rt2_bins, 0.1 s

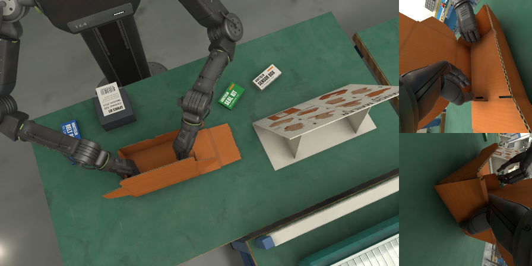R 537 -113 819, 50 -13 -86, 9 99 -10, 4, tips 11 32 104, 18 48 104, 4 48 104, -10 48 101, -23 47 91. L 537 101 881, 30 11 -95, -46 89 -4, 18, tips 13 -22 104, 17 -52 105, 4 -54 105, -10 -55 102, -23 -56 91. Base. Camera 801 36 1927, -28 12 -95, 38 93 0

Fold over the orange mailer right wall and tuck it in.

0 128 128 128 128 128 128 255 128 128 128 128 128 128 128 128 128 128 128 128 128 128 128 123 123 132 120 133 138 162 128 128 128 128 127 128 128 127 128 128 127 128 128 127 128 128 128 128
